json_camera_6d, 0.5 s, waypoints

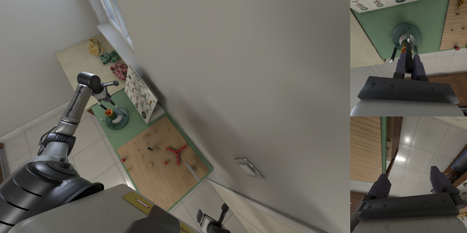R 172 534 601, 0 38 93, 89 42 -17, 94. L -432 -116 749, 0 37 93, 29 89 -36, 16. Base. Head 27 68. Camera 960, 0 -38 -93
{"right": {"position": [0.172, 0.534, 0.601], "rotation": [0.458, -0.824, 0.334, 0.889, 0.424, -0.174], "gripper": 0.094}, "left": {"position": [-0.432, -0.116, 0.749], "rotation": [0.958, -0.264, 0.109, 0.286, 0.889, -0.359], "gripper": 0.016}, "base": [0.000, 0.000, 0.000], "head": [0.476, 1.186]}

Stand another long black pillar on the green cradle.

{"right": {"position": [0.172, 0.534, 0.601], "rotation": [0.458, -0.824, 0.334, 0.889, 0.424, -0.174], "gripper": 0.094}, "left": {"position": [-0.432, -0.082, 0.833], "rotation": [0.958, -0.264, 0.112, 0.287, 0.885, -0.366], "gripper": 0.009}, "base": [0.000, 0.000, 0.000], "head": [0.475, 1.186]}
